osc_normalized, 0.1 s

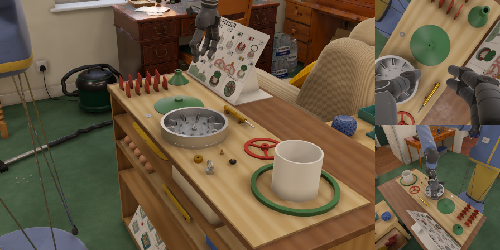R 763 -89 224, -8 12 -99, 85 53 0, 53, tips 0 -45 177, 15 30 178, -15 30 178. Base. Camera 66 -1439 706, 38 81 -46, 90 -43 -1

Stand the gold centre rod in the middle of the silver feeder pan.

[0.057, -0.119, -0.108, 0.011, 0.007, -0.106, 0.50, 0.000, 0.025, 0.000, 0.000, -0.023, 0.000, 0.000, -0.023, 0.000, 0.000, 0.000, 0.000]
